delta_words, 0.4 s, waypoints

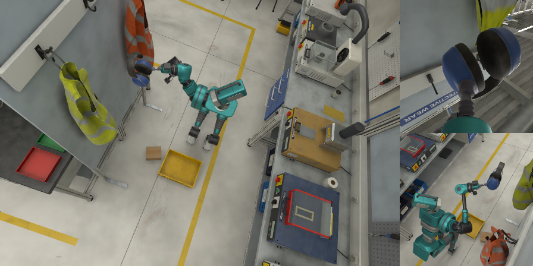R -80 914 714, -95 -21 -24, 20 18 -96, 0. Camera 2356, 17 91 38, 98 -18 0

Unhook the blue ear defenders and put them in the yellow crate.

R down 101 near 2 tipaway 0
